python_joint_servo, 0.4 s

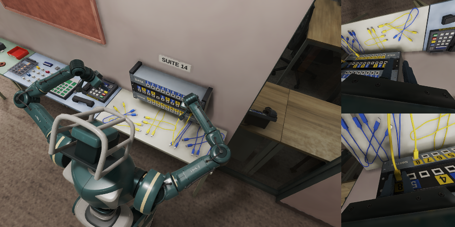R joints 105 39 -95 91 85 -82 53, 569 -190 982, 36 -2 -93, 1 100 -1, 22. L joints 139 71 -104 114 109 -89 22, 411 289 1110, 40 -18 -90, 40 92 -1, 26. Torso joints 309. Base. Camera -129 -345 1929, 54 23 -81, 44 -90 4
right.servo_j([1.835, 0.685, -1.657, 1.592, 1.476, -1.432, 0.921])
right.gripper.move(0.022)
left.servo_j([2.426, 1.237, -1.808, 1.995, 1.907, -1.554, 0.389])
left.gripper.move(0.026)
torso.move(0.309)
base.move(0.000, 0.000, 0.000)

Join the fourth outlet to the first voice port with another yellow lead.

right.servo_j([1.880, 0.671, -1.642, 1.566, 1.516, -1.470, 0.893])
base.move(0.000, 0.000, -0.001)
